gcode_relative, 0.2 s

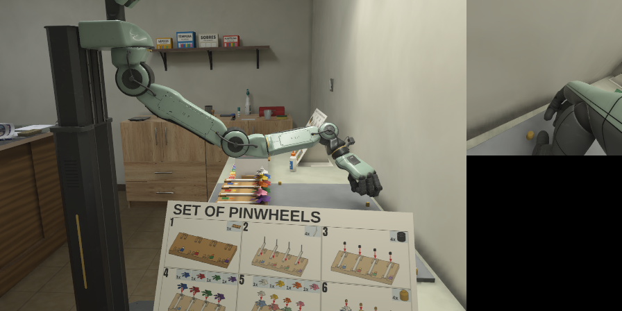R 879 -11 54, 21 5 -98, 50 -86 6, 12, tips 22 35 128, 24 78 130, 8 52 89, -13 48 80. Base. Camera 476 -1281 498, -5 97 -22, 100 5 -2

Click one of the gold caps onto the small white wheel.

G91 G1 X1.3 Y1.9 Z-7.9 A0.0 B0.0 C0.0 S12.1
